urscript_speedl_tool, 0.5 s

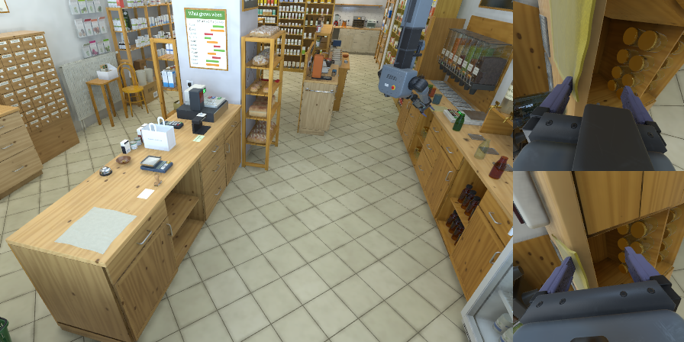R 2043 1199 3216, 82 56 -15, -55 83 11, 92. L 2080 1199 3357, 82 55 -16, -54 83 11, 92. Base. Camera 2050, 1 54 84, 100 -2 0

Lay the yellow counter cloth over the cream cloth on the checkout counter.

speedl(in_tool([0.000, -0.070, 0.001, 0.16, 0.01, 0.00]), a=5) # right
rq_move(126) # right
speedl(in_tool([0.000, -0.069, 0.001, 0.15, 0.00, 0.00]), a=5) # left
rq_move(114) # left
set_base([0.000, 0.000, 0.000])
